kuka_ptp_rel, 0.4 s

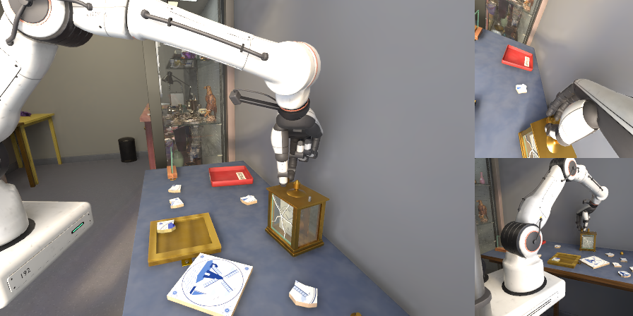R joints -3 37 71 18 74 -105, 727 163 164, -1 0 -100, 32 95 0, 15, tips 21 48 176, 33 83 178, 9 84 177, -14 61 79, -31 59 73. Torso joints 508. Base. Camera 627 -439 398, -4 95 -30, 100 4 -1

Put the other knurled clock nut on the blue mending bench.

PTP_REL {A1 -0.01, A2 0.09, A3 -0.41, A4 -0.21, A5 0.30, A6 0.13}
GRIP(0.5)
